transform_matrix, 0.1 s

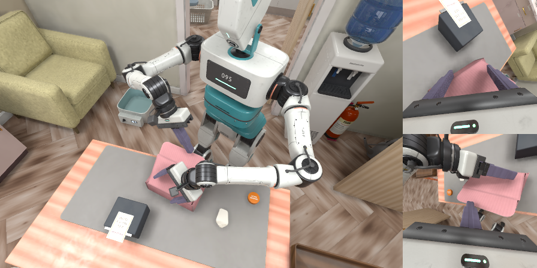R 435 53 225, -3 51 -86, 24 -83 -50, 0. L 573 49 106, 22 -53 -82, -15 -85 51, 104. Base. Camera 749 324 875, -49 -35 -80, -62 78 4
right matrix: 0.970 0.240 -0.027 0.435 0.219 -0.830 0.513 0.053 0.101 -0.504 -0.858 0.225; gripper: 0.000
left matrix: 0.964 -0.151 0.220 0.573 -0.011 -0.846 -0.533 0.049 0.267 0.511 -0.817 0.106; gripper: 0.104
base: 0.000 0.000 0.000

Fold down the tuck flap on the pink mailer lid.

right matrix: 0.955 0.291 0.058 0.433 0.214 -0.813 0.542 0.050 0.204 -0.505 -0.838 0.221
left matrix: 0.964 -0.150 0.219 0.574 -0.011 -0.847 -0.532 0.049 0.265 0.510 -0.818 0.103
